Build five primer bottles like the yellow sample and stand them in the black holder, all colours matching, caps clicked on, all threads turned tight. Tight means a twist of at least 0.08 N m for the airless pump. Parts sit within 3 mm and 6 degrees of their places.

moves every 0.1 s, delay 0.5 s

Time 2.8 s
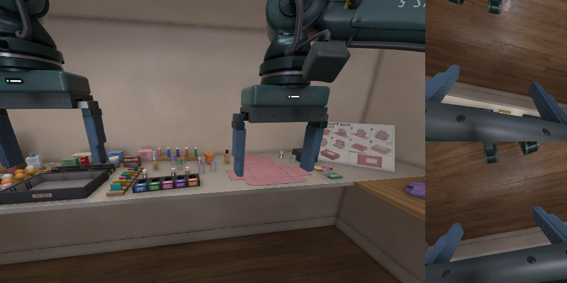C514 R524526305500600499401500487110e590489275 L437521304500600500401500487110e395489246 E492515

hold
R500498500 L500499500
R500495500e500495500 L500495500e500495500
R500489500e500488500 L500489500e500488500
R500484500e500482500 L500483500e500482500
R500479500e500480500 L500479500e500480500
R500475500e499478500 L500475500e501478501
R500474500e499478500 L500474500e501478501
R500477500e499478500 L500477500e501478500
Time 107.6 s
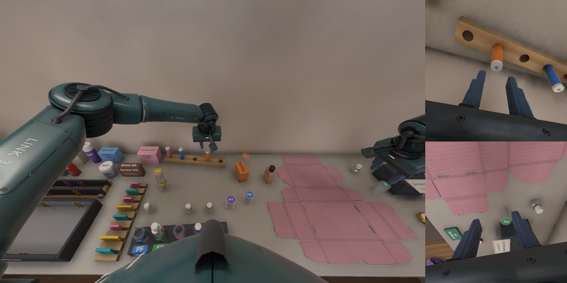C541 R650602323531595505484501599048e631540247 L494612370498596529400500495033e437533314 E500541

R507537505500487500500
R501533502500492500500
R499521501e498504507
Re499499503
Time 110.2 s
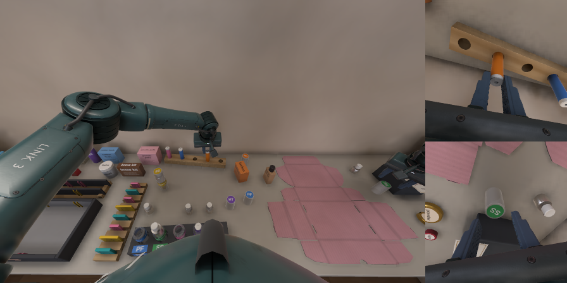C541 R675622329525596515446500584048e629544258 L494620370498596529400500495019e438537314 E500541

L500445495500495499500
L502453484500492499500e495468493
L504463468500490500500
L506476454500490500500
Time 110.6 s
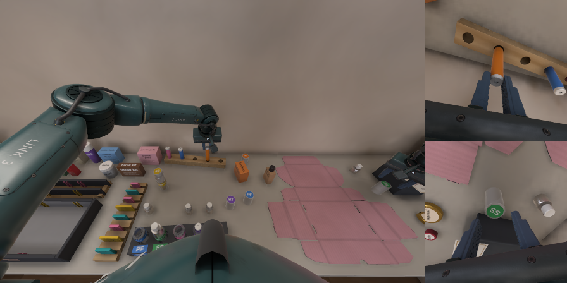C541 R675622329525596515446500584048e629544258 L494611369498596530400500495019e436532314 E500541

L507486448499492500500
L506493446499493500500
L507498445499492500500
L507500444500492500500e504484493
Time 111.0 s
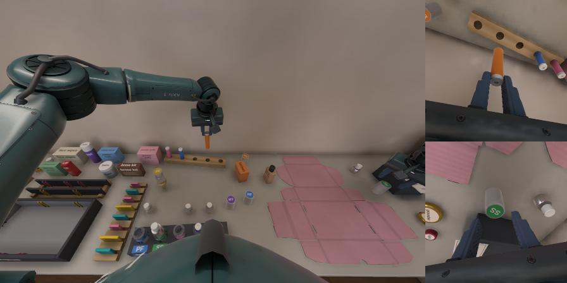C541 R675623329525596515446500584048e629544258 L495588365497595530401501487019e433516310 E500541

L508501445500492500500e508485494
L507501444499492500500e511485494
L507501445499493500500
L507502445500493500500
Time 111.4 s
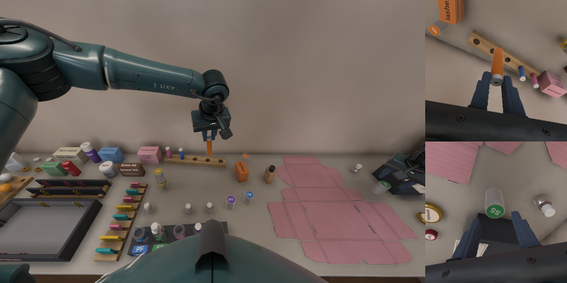C541 R675623329525596515446500584048e629544258 L496582343493595529403500475019e430509307 E500541

L508504446500493500500
L507510448499492499500
L506519451499490499500e531499498
L504527462499490500500
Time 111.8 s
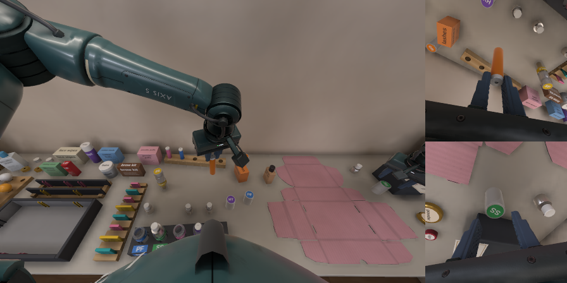C541 R675623329525596515446500584048e629544258 L499582320489596528407500464019e435502305 E500541

L503531480500493500500
L501526492500496500500
L500512499
hold
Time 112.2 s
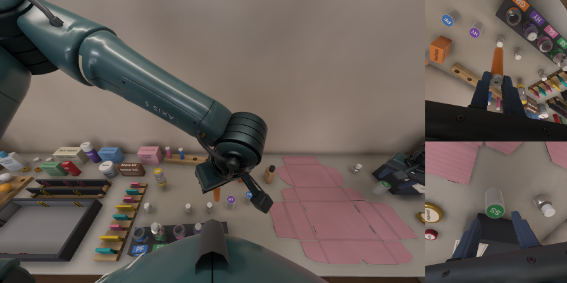C541 R675623329525596515446500584048e629544258 L501585297487596526411500454019e446500304 E500541

hold
L500500500
R500510500 L500501500
R501527500 L499504500500500501500
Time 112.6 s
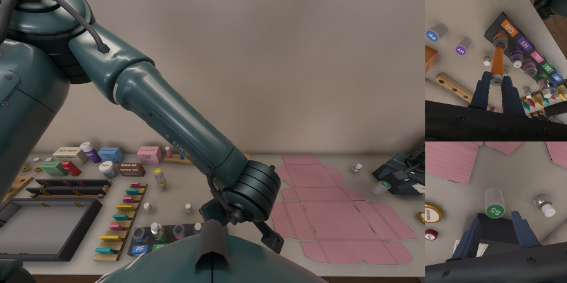C541 R675623329525596515446500584048e628544258 L501596289484595525416500446019e454504304 E500541

R501535501 L499506500
R502530501 L500507501499500501500
R501518500 L500507500
L500507499
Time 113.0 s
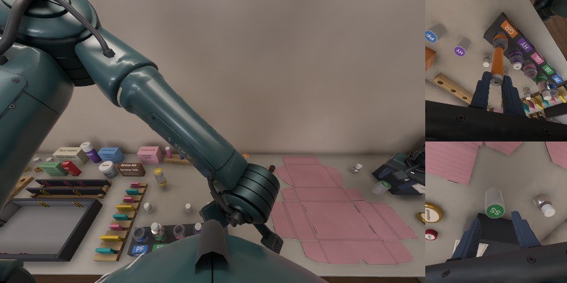C541 R675623329525596515446500584048e628545258 L502596289484595525416500446019e453504304 E500541

L500505499
R500500500
L500501501
hold
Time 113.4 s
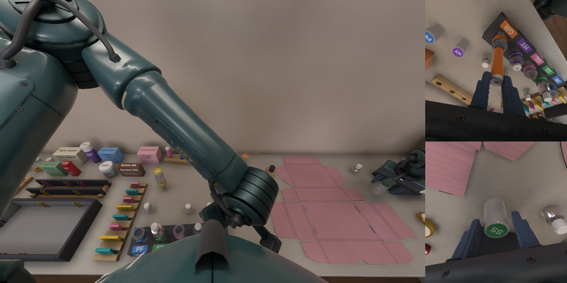C541 R676634329525596515446500584048e626549263 L501598289483595525416499446019e454505305 E500541

hold
L500514500
L500528500
L500535500
